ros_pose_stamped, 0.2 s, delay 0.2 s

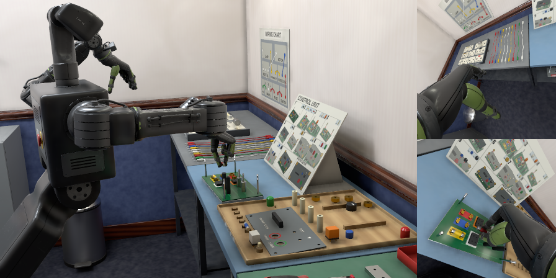R 521 73 89, -3 -7 -100, 97 -26 -1, 1, tips 15 31 125, 17 51 125, 7 45 62, -10 43 56, -22 42 50. L 300 501 320, -1 0 -100, -94 -35 1, 96, tips 15 12 123, 21 -106 124, 4 -106 125, -13 -107 122, -28 -104 102. Base. Camera -176 -1339 579, 40 88 -25, 90 -42 -5
right_pose: {position: {x: 0.5210, y: 0.0730, z: 0.0885}, orientation: {x: 0.791, y: 0.610, z: -0.036, w: 0.019}}
right_gripper: {position: 0.0014}
right_thumb: {thumb_x: 0.0154, thumb_y: 0.0315, thumb_z: 0.1249}
right_index: {index_x: 0.0167, index_y: 0.0507, index_z: 0.1253}
right_middle: {middle_x: 0.0065, middle_y: 0.0451, middle_z: 0.0624}
right_ring: {ring_x: -0.0100, ring_y: 0.0432, ring_z: 0.0557}
right_little: {little_x: -0.0219, little_y: 0.0420, little_z: 0.0504}
left_pose: {position: {x: 0.3000, y: 0.5011, z: 0.3203}, orientation: {x: 0.820, y: -0.572, z: -0.002, w: 0.003}}
left_gripper: {position: 0.0960}
left_thumb: {thumb_x: 0.0151, thumb_y: 0.0120, thumb_z: 0.1231}
left_index: {index_x: 0.0211, index_y: -0.1057, index_z: 0.1242}
left_middle: {middle_x: 0.0040, middle_y: -0.1062, middle_z: 0.1253}
left_ring: {ring_x: -0.0125, ring_y: -0.1069, ring_z: 0.1215}
left_little: {little_x: -0.0281, little_y: -0.1044, little_z: 0.1022}
base: {forward: 0.0000, left: 0.0000, turn_left: 0.000}

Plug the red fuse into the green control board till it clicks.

right_pose: {position: {x: 0.5748, y: 0.1072, z: 0.0619}, orientation: {x: 0.790, y: 0.612, z: -0.035, w: 0.024}}
right_gripper: {position: 0.0000}
right_thumb: {thumb_x: 0.0176, thumb_y: 0.0445, thumb_z: 0.1215}
right_index: {index_x: 0.0180, index_y: 0.0454, index_z: 0.1225}
right_middle: {middle_x: 0.0066, middle_y: 0.0446, middle_z: 0.0626}
right_ring: {ring_x: -0.0103, ring_y: 0.0427, ring_z: 0.0559}
right_little: {little_x: -0.0212, little_y: 0.0412, little_z: 0.0511}
left_pose: {position: {x: 0.3002, y: 0.5015, z: 0.3207}, orientation: {x: 0.820, y: -0.572, z: -0.001, w: 0.003}}
base: {forward: 0.0002, left: 0.0000, turn_left: 0.000}
